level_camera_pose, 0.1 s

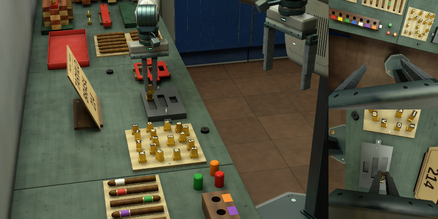R -71 840 1715, 0 100 0, -99 0 -17, 17. L 294 595 1266, 0 100 0, -51 0 86, 128. Base. Camera 921, -1 48 88, 100 3 0
R482710679500600500401500483017 L573649567500600500449500586128 B500500500

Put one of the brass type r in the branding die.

R482714680500600500401500483000 L573649566
